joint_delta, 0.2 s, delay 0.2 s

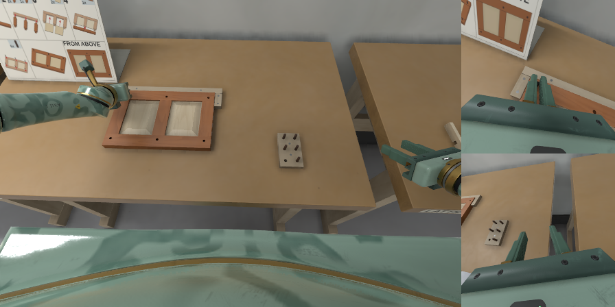R joints -54 66 22 125 -156 19 27, 367 -398 1006, 78 22 -58, 26 -97 -1, 46. L joints 68 45 -107 69 10 -37 -62, 630 391 921, 80 16 -57, 19 -98 0, 7. Torso joints 451. Base. Camera 97 1 1469, 47 1 -88, 2 -100 0

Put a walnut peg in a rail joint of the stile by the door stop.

L489493505487487505508494
